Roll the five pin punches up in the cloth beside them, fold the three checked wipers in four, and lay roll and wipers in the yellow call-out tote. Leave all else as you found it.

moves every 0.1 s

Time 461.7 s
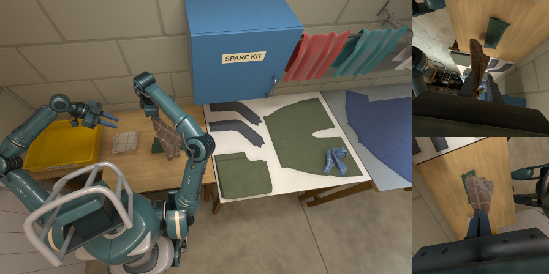C560 R446677371500600500508500400002e495641318 L400682368570571506492500600031e314666310

hold
L499500500
hold
hold
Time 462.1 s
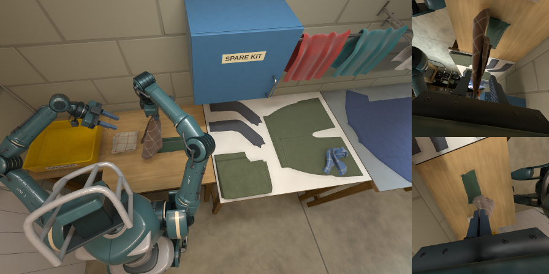C560 R446677371500600500508500400002e495641318 L400682368570571506492500600040e314666310

L495502498500499497500
L488504497501498494500
L484504497501498492500
L485505497501498492500
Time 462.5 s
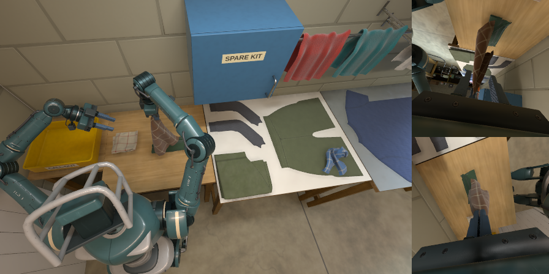C560 R446677371500600500508500400002e495641318 L395684367576564508489500599040e309671307

L492513497501498491500
L500521497501498489500
L504526498502498488500
L504526498502499488500e486530494
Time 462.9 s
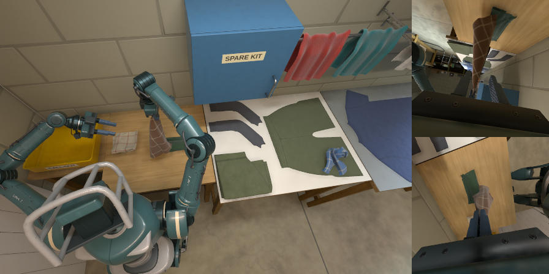C560 R446677371499600500508500400002e495641318 L395693366586550512486499599040e301681303

L504526497502499489500e488530494
L504527498502498489500e489532493
L504527498502498488500e490534492
L503526498502498488500e493536494
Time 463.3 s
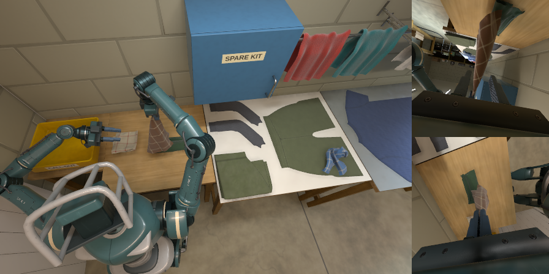C560 R446677371499600500508500400002e495641318 L396705365593534516483499599040e296695300

Re500499500 L504526497502498488500e495537493
L504526497502499489500e497537493
L504526497502499489500e499540492
L503526498502498488500e501540491
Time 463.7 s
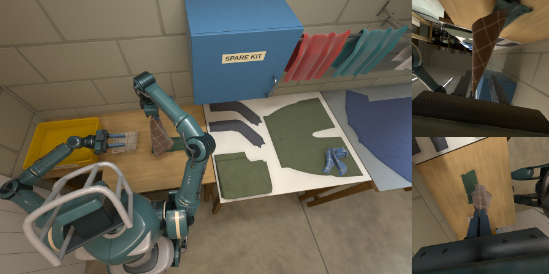C560 R446677371499600500508500400002e495641318 L398716363597517519481499598040e295711297

L503526498502498488500e503540490
L503526498502499488500e506542489
L502517498501499492500e506529492
L500507499
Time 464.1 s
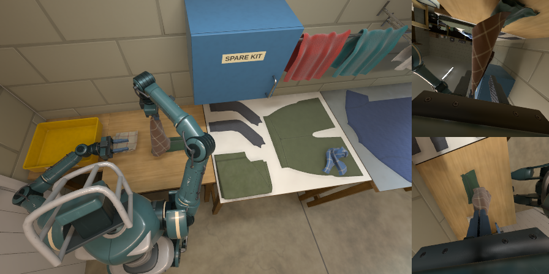C560 R446677371500600500508500400002e495641318 L398725363598503522478500598040e297727293

hold
hold
hold
hold
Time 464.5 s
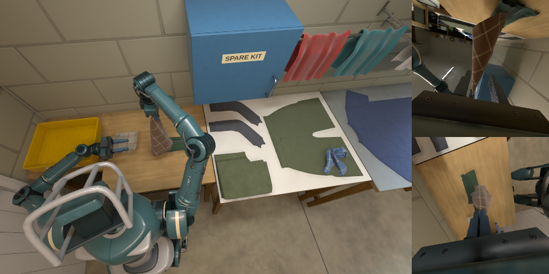C560 R446677371500600500508500400002e495641318 L398725363598503522478500598040e297728292

hold
hold
hold
hold
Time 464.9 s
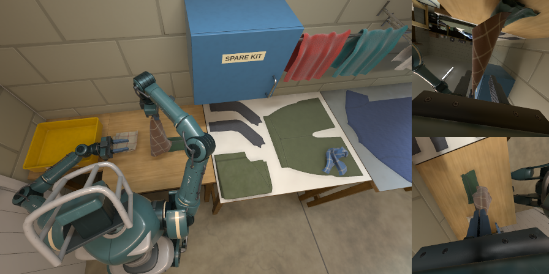C560 R446677371500600500508500400002e495641318 L398725363598504522478500598040e297727292

hold
hold
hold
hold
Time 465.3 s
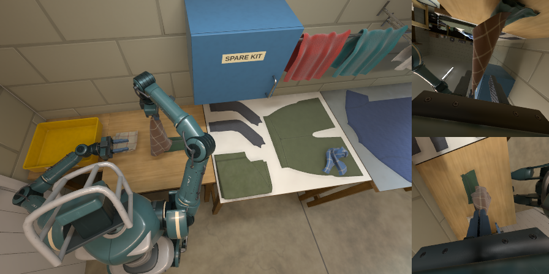C560 R446677371500600500508500400002e495641318 L398725363598504522478500598040e297727292

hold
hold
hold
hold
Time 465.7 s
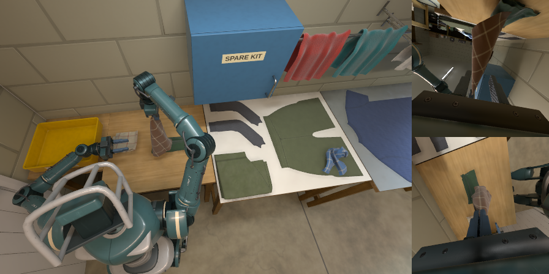C560 R446677371500600500508500400002e495641318 L398725363598504522478500598040e297727292

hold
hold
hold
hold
